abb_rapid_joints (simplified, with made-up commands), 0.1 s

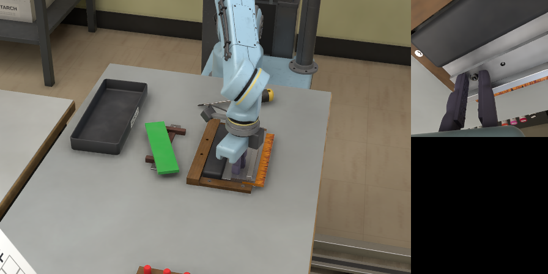R joints -1 42 15 78 -31 73 -76, 648 106 31, 0 1 -100, -96 27 0, 14. Torso joints 412. Camera 1795 258 903, -80 -16 -57, -21 98 3
MoveAbsJ [-1.3,41.7,15.3,77.8,-31.5,72.9,-76.2], v10, fine, tool0;
g_MoveTo 14.4;
Set_torso [412.0];

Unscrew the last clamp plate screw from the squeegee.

MoveAbsJ [-5.2,41.4,8.9,77.5,-26.6,72.4,-51.9], v300, fine, tool0;
